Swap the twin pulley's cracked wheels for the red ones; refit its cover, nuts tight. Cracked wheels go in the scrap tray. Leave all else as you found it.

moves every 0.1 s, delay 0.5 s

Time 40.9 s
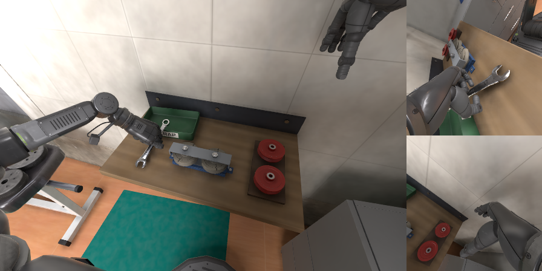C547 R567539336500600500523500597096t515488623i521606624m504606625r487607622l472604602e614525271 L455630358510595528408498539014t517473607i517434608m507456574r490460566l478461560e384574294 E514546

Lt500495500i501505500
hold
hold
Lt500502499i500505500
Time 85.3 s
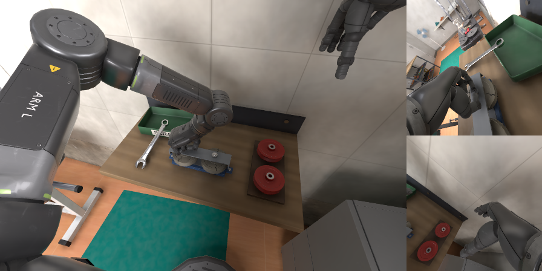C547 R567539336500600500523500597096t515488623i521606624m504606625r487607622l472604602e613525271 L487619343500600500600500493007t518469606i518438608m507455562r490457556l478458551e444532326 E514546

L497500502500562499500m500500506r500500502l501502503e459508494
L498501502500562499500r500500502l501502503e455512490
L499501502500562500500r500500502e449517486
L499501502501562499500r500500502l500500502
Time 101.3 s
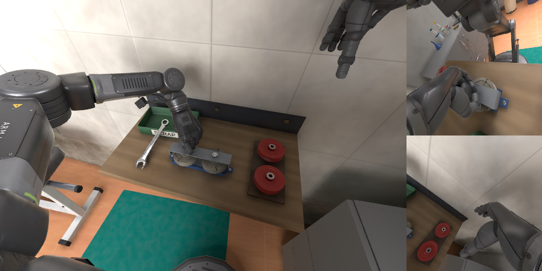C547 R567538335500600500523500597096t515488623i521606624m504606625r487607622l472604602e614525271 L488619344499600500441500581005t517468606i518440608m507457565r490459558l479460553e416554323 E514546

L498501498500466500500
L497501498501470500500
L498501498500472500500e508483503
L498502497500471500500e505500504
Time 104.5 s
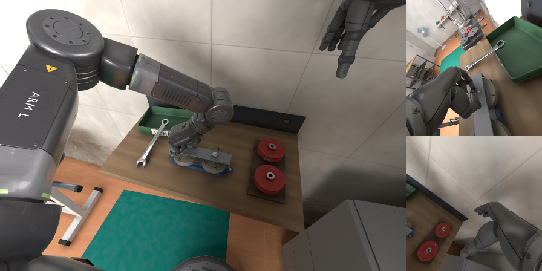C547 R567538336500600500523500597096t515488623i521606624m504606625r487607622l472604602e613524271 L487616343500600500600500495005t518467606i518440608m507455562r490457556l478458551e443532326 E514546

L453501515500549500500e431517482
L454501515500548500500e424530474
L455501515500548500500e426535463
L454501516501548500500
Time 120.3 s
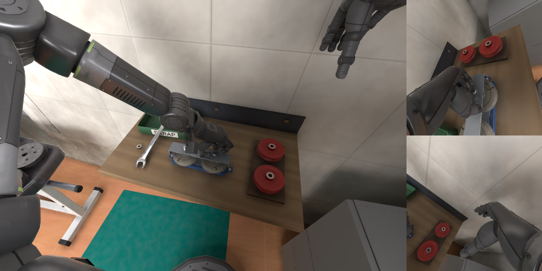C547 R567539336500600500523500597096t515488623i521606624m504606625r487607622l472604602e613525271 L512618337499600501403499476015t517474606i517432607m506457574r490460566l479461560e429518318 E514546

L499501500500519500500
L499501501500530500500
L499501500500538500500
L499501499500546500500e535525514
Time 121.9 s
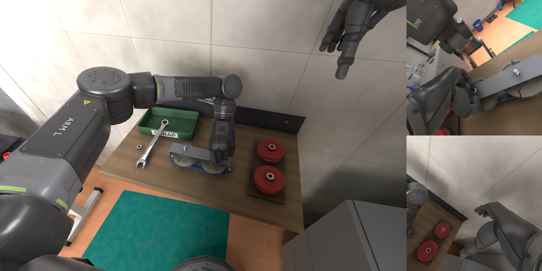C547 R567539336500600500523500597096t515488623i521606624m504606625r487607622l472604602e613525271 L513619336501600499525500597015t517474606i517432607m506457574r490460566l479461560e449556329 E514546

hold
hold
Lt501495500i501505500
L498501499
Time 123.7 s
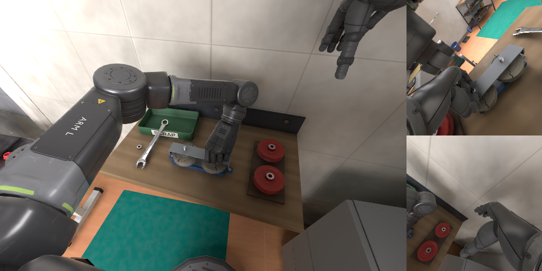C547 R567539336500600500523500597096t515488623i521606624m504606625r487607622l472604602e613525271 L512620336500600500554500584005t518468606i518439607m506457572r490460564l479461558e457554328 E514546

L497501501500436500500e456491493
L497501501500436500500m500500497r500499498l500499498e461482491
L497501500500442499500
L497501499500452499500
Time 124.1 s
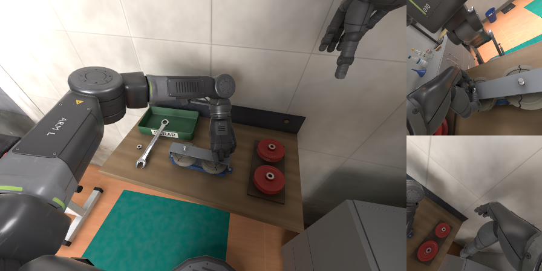C547 R566539336500600500523500597096t515488623i521606624m504606625r487607622l472604602e613525271 L513620336500600501483499598005t518468606i518440607m506457569r490460561l479460555e444556329 E514546

L498501499501459499500m500499498r499499499l500499499e500464496
L498501499501464500500
L498501499501472500500e522452499
L499501499500479500500r500498499e532451499
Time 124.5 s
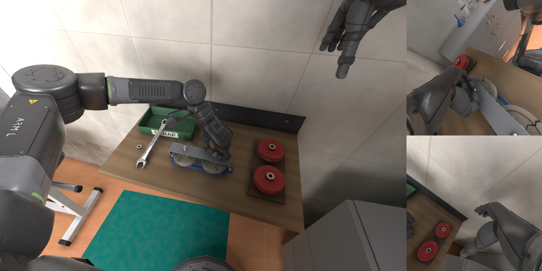C547 R567539336500600500523500597096t515488623i521606624m504606625r487607622l472604602e614525271 L513620337499600500413499550005t518468606i518440608m506456565r490460558l479460552e423553325 E514546

L498501499500482500500
L498501499500483500500e537460498
L498501498500484501500e524482501
L498501498500484501500
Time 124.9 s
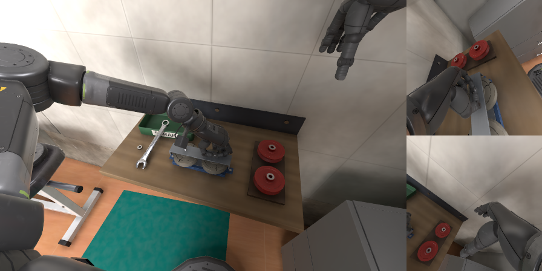C547 R567539336500600500523500597096t515488623i521606624m504606625r487607622l472604602e614525271 L512620337499600500400499497005t518468606i518440608m506456563r490459557l478459551e416542322 E514546

L498501499501483501500e497526508
L498501499501474501500e490543510
L498501499501461501500
L498501499501451500500
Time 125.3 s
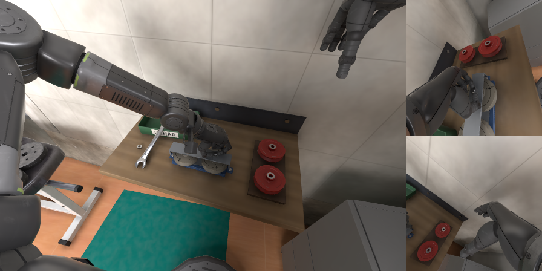C547 R567538336500600500523500597096t515488623i521606624m504606625r487607622l472604602e614525271 L512620337500600499404500472005t517468606i518440608m506456563r490457556l478459551e423526320 E514546

L498501499502444500500
L498501499501439500500
L499501499501435501500e572511517
L499501498501435501500e578503512
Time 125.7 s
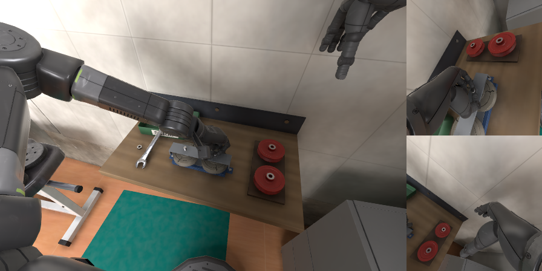C547 R567539336500600500523500597096t515488623i521606624m504606625r487607622l472604602e614524271 L512620337499600499416499445005t517468606i518440608m506456563r490457556l478459551e418534321 E514546

L499500498501436501500
L499500498501436501500e569512502
L499501498500435502500e562512499
L500501498500441502500e558498495
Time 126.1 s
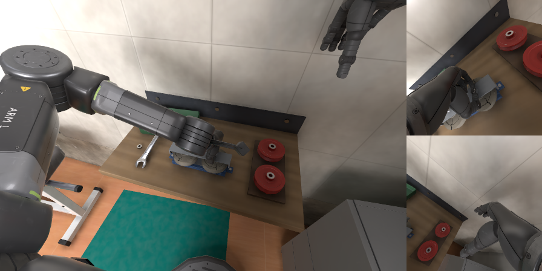C547 R567538336500600500523500597096t515488623i521606624m504606625r487607622l472604602e614525271 L511619337501600498479499402005t518468606i518440608m506456563r490457556l478459551e425544325 E514546

L500500499500456501500e545492494
L499500499500472501500e536487493
L499500499500481500500e528489494
Re512508489 L499500500500483500500e529488493
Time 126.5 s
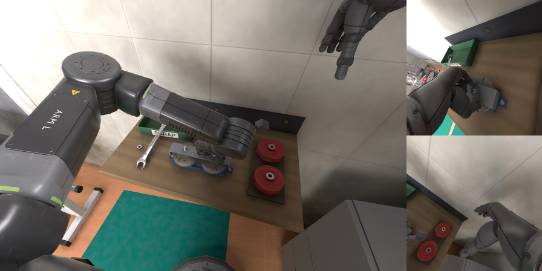C547 R567539336500600500523500597096t515488623i521606624m504606625r487607622l472604602e613525271 L511620336501600500561499421005t518468606i518440608m506456563r490457556l478459551e446548329 E514546

L500501499500484500500e532481490
L500501498499484501500e546456479
L499500500500484500500e550453474
L499499501501488500500e539470479
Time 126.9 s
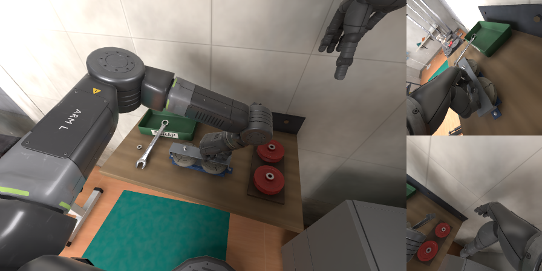C547 R567539336500600500523500597096t515488623i521606624m504606625r487607622l472604602e613525271 L511621336500600499593500465005t518468606i518440608m506456563r490457556l478459551e458547328 E514546

L499499500501494500500
hold
L498500500
hold
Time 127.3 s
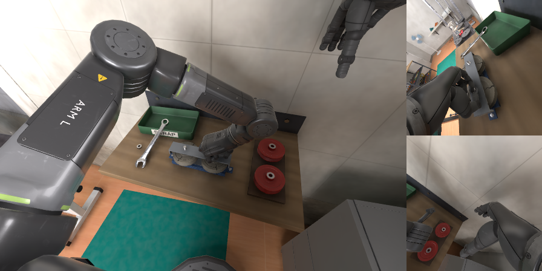C547 R567538336500600500523500597096t515488623i521606624m504606625r487607622l472604602e613525271 L512620335500600499599500486004t518467605i518440607m506456563r490457556l478459551e465536324 E514546

Lt500498499i501504498
Lt500499500i500501500
L498500500500501500500t500501500i500499500
Lt500502500i500499500e510508499
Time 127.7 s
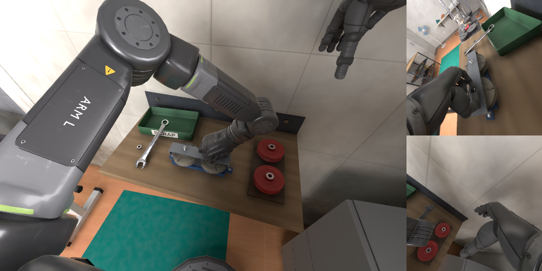C547 R566539336500600500523500597096t515488623i521606624m504606625r487607622l472604602e613525271 L512620336500600500600500495004t518467606i518439608m506456563r490457556l478459551e472528320 E514546

L498500500500504500500t500503500i500498499
L497499499499509500500t500503501i500498500e506509501
L497498499500520500500t500506501i499494499m500501503r500501502l500501501e499511504
L497498500500538500500i499495500m500501507r500503504l500501503e489512507
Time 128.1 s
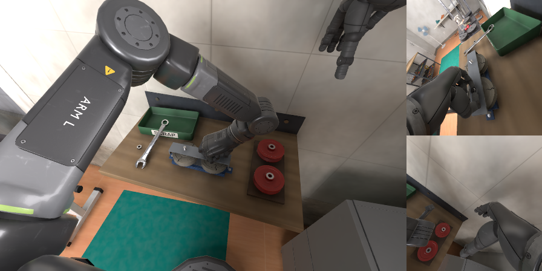C547 R567539336500600500523500597096t515488623i521606624m504606625r487607622l472604602e613525271 L512620336500600500600500494005t518467606i518439608m506456563r490457556l478459551e472528321 E514546

L497499501500554500500t500503500m500502507r500502506l501503504e484509507
L497500501500561500500m500500506r500501504l501501505e474512509
L497500501500562499500m500500505e467515509
L498500502501562499500m500499504r500500502l500500503e463516507
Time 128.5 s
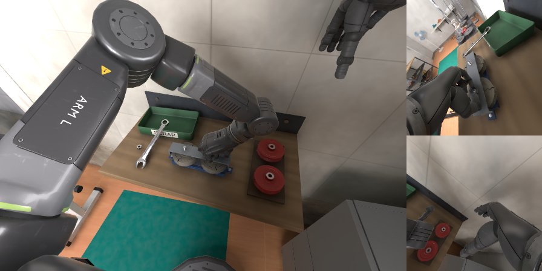C547 R566539336500600500523500597096t515488623i521606624m504606625r487607622l472604602e613525271 L512619336500600499599500486010t518470606i518436608m506456563r490457556l478459551e470529321 E514546

L499500502501562499500r500500502
L499501502501563500500r500500502l500500502
L499501502500562500500r500500502e462492494
L499501502500563500500r500500502
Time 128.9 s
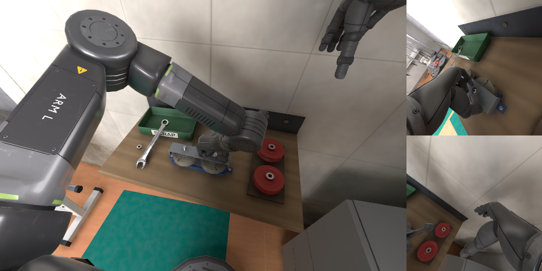C547 R566539336500600500523500597096t515488623i521606624m504606625r487607622l472604602e613525271 L511619336500600499565499424015t518474607i517432608m506457571r490460562l479461556e458532325 E514546

L499500502500560499500e473489491
L499501501500554499500r500500501e489483492
L499501501499547499500
L500501500499539499500e527465495
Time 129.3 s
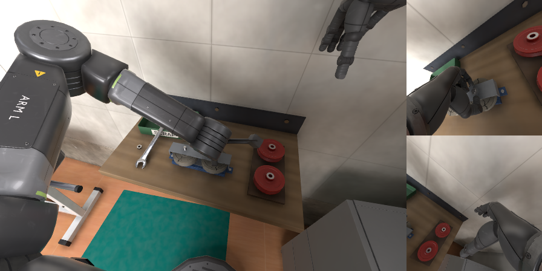C547 R567539336500600500523500597096t515488623i521606624m504606625r487607622l472604602e613525271 L511618337499600499487499401016t518474607i517432608m506456574r490460564l478461559e437536326 E514546

L500498502500528499500
L499499502501518499500e535471497
L498500503501513500500e522489501
L498500502500513500500
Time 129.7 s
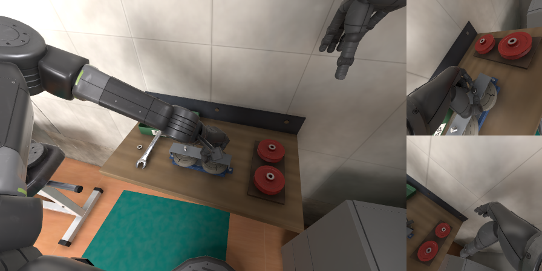C547 R567539336500600500523500597096t515488623i521606624m504606625r487607622l472604602e614524271 L512619337499600500421499439016t518474607i517432608m506456574r490460566l478461559e421532321 E514546

L498501500500514500500
L498501500500514499500
L499500501500514499500e494530508
L499500501500514500500
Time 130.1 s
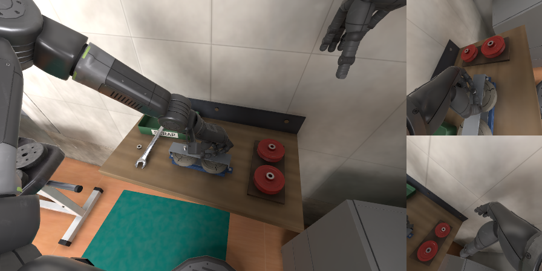C547 R567539336500600500523500597096t515488623i521606624m504606625r487607622l472604602e613525271 L512618337499600500405499470016t518474607i517432608m506456574r490460566l478461559e427520319 E514546

L499500500500516500500
L499500499500525500500
L499501500500534500500
L499501500500541500500
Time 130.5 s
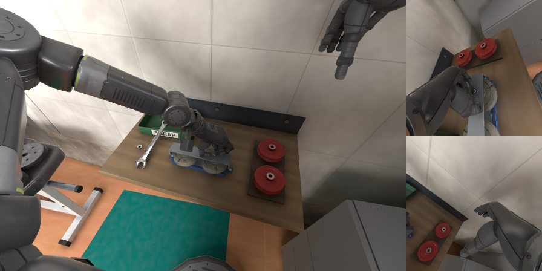C547 R567539336500600500523500597096t515488623i521606624m504606625r487607622l472604602e614525271 L512619337500600500401500488016t518474607i517432608m506456574r490460566l478461559e421529320 E514546

L500501499500549500500e539522514
L500501498500556500500
L500501498500562500500e563512514
L499501498500564500500e570506511
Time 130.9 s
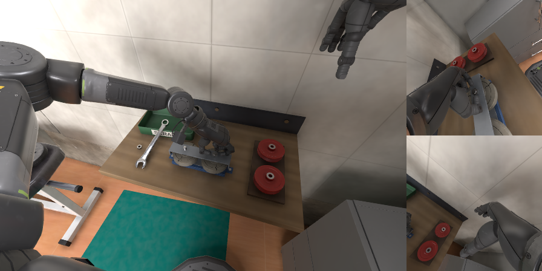C547 R567539336500600500523500597096t515488623i521606624m504606625r487607622l472604602e614525271 L512618337499600500401499516016t518474607i517432608m506456574r490460566l478461559e416542322 E514546

L499502497500563500500
L498503497500563501500e568500501
L497505498501563501500
L496504499501559501500e557494495
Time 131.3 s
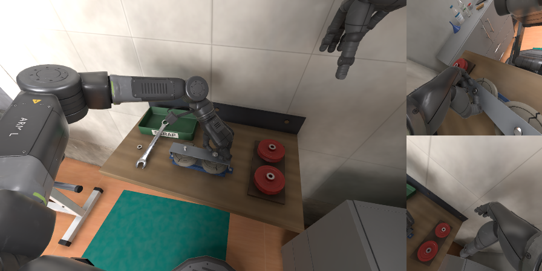C547 R567539336500600500523500597096t515488623i521606624m504606625r487607622l472604602e614525271 L513618337500600501433499574016t518474607i517432608m506456574r490460566l478461559e425553326 E514546

L496503499501540501500
L497501500501517501500
hold
hold
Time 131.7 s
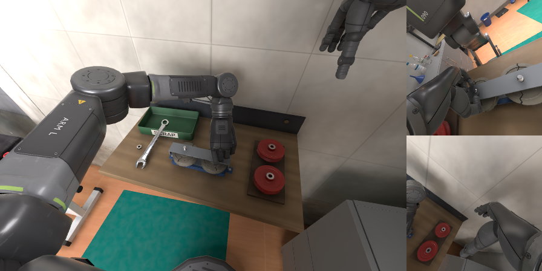C547 R567539336500600500523500597096t515488623i521606624m504606625r487607622l472604602e613525271 L513619336501600500512500599016t518474607i517432608m506456574r490460566l478461559e446555329 E514546

hold
hold
Lt500497500i501503500
Lt500495500i501505500
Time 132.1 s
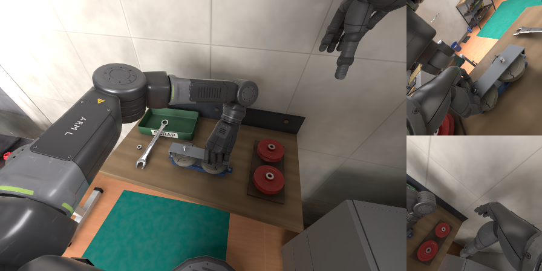C547 R566539336500600500523500597096t515488623i521606624m504606625r487607622l472604602e613525271 L512620336500600500555500584016t518474607i517432608m506456574r490460566l478461559e457554328 E514546

Li501505500
Li500505500
Lt500498500i500505500
Li500505500
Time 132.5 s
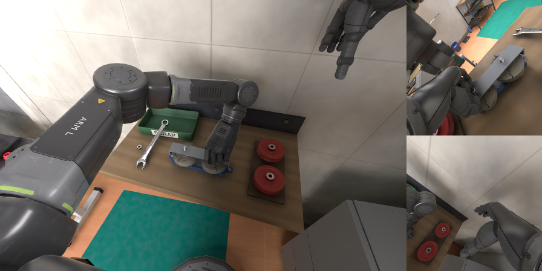C547 R567539336500600500523500597096t515488623i521606624m504606625r487607622l472604602e613525271 L512620336500600500554500584016t518474607i517432608m506456574r490460566l478461559e457554328 E514546

Lt500498500i500500499
Li500499499
Lt500499498i501503498
Lt500497498i501507498m500500497r500500498l500500498
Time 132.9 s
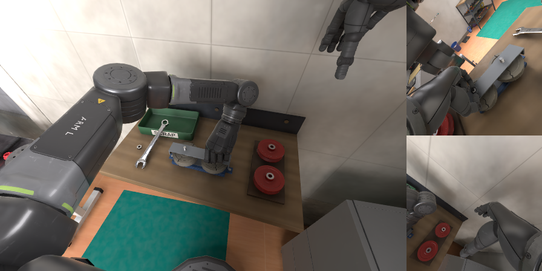C547 R567539336500600500523500597096t515488623i521606624m504606625r487607622l472604602e613525271 L512620336500600500554500584008t518470607i518438608m506456574r490460566l478461559e457554328 E514546

L498501499500496500500t500496497i501508497r500500497l501500497
L498501500500476500500m500500497
L499501501500454499500t501495498i501507497m500500497r500500497l501499498e486505502
L499501501500440499500m500500497r500500497l501499498
L499501501500436500500m500500497l500500498e462499500
L498501501500435500500m500500497r500500497l500500498
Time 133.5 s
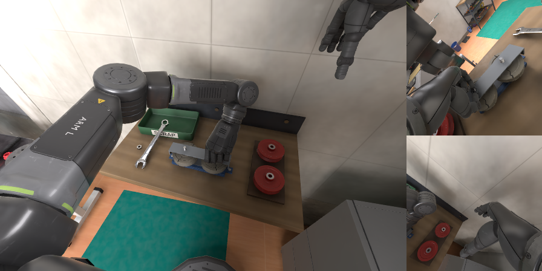C547 R567539336500600500523500597096t515488623i521606624m504606625r487607622l472604602e613525271 L512620336500600500554500584005t517468606i518439608m506456572r490460565l478461558e457554328 E514546

L498501501500435500500e456492495
L497501501500435500500m500500497r500499497l500499498
L497501501500436499500e464480491
L497501500500445499500
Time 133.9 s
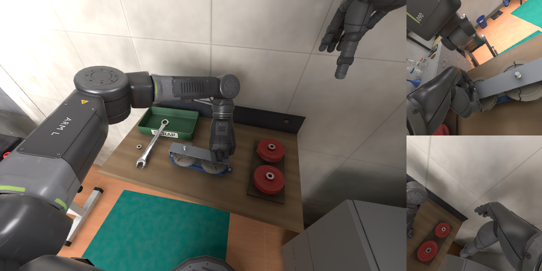C547 R567539336500600500523500597096t515488623i521606624m504606625r487607622l472604602e613525271 L513620336500600501496499600005t518468606i518440608m506456569r490460561l479460555e447555329 E514546

L498500499500455499500m500499498r499499498l500499498
L498500499500461499500e507460497
L498500499501467499500
L499500499501476499500r500498499
